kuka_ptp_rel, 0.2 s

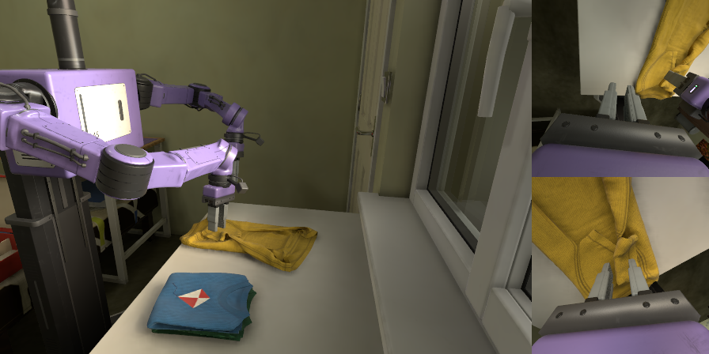R joints 70 7 87 86 -71 -114 -44, 416 33 803, -5 -17 -98, -30 -94 18, 30. L joints 73 72 96 124 -66 -87 -104, 409 220 884, 0 -24 -97, 0 -97 24, 18. Torso joints 744. Base. Camera 723 -786 1258, -18 93 -33, 98 20 1

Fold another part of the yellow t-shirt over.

R: PTP_REL {A1 -1.17, A2 3.83, A3 2.89, A4 5.22, A5 -2.63, A6 1.66, A7 -3.80}
L: PTP_REL {A1 -0.06, A2 -0.01, A3 -0.03, A4 -0.05, A5 -0.08, A6 0.08, A7 -0.07}
